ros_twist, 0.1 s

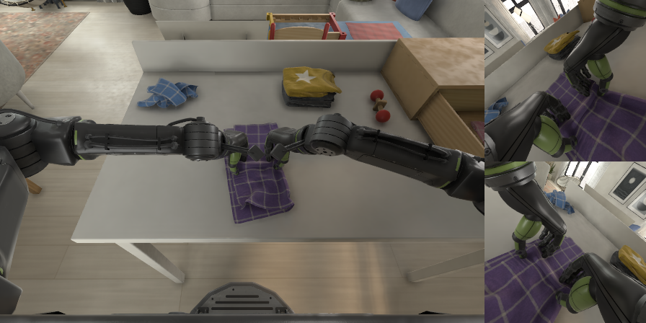R 469 -87 865, -3 11 -99, 89 45 2, 18, tips 16 29 124, 21 59 126, 4 65 125, -12 62 122, -27 63 109. L 462 6 866, -3 -11 -99, -94 33 -1, 33, tips 15 -18 124, 21 -64 125, 4 -67 125, -13 -62 121, -28 -64 109. Base. Head 0 54. Camera 95 0 1376, 59 0 -81, 0 -100 0

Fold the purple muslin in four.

right_twist: {linear: {x: 0.000, y: 0.003, z: -0.003}, angular: {x: 0.00, y: 0.00, z: 0.00}}
right_gripper: {position: 0.010}
right_thumb: {thumb_x: -0.004, thumb_y: 0.012, thumb_z: 0.000}
right_index: {index_x: 0.000, index_y: -0.019, index_z: 0.001}
right_middle: {middle_x: 0.000, middle_y: 0.000, middle_z: 0.000}
right_ring: {ring_x: 0.000, ring_y: -0.015, ring_z: 0.000}
right_little: {little_x: 0.000, little_y: -0.015, little_z: 0.000}
left_twist: {linear: {x: -0.004, y: -0.001, z: -0.004}, angular: {x: 0.00, y: 0.00, z: 0.00}}
left_gripper: {position: 0.027}
left_thumb: {thumb_x: 0.000, thumb_y: 0.000, thumb_z: 0.000}
left_index: {index_x: 0.000, index_y: 0.013, index_z: 0.000}
left_middle: {middle_x: 0.000, middle_y: 0.000, middle_z: 0.000}
left_ring: {ring_x: 0.000, ring_y: 0.016, ring_z: 0.000}
left_little: {little_x: 0.000, little_y: 0.021, little_z: 0.000}
cmd_vel: {linear: {x: 0.000, y: 0.000}, angular: {z: 0.00}}
head: {pan: 0.00, tilt: 0.00}
